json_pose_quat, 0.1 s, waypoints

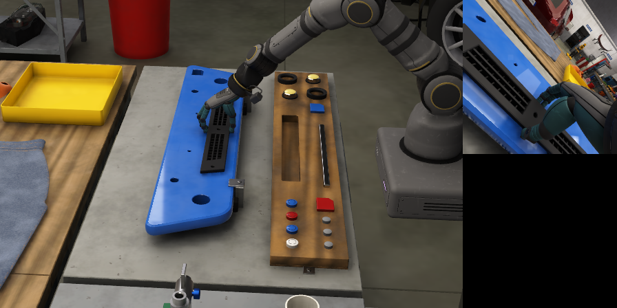R 570 -128 42, 0 -2 -100, 100 -1 0, 52, tips 12 5 105, 18 69 105, 3 69 105. Base. Camera 453 1587 969, 4 -86 -50, -100 -6 2
{"arm": {"position": [0.570, -0.128, 0.042], "rotation": [0.008, 0.711, 0.703, -0.006], "gripper": 0.052, "thumb": [0.012, 0.005, 0.105], "index": [0.018, 0.069, 0.105], "middle": [0.003, 0.069, 0.105]}, "base": [0.000, 0.000, 0.000]}

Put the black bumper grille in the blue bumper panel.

{"arm": {"position": [0.570, -0.128, 0.041], "rotation": [0.007, 0.711, 0.703, -0.006], "gripper": 0.037, "thumb": [0.013, 0.010, 0.105], "index": [0.017, 0.066, 0.105], "middle": [0.003, 0.067, 0.105]}, "base": [0.001, -0.001, 0.001]}
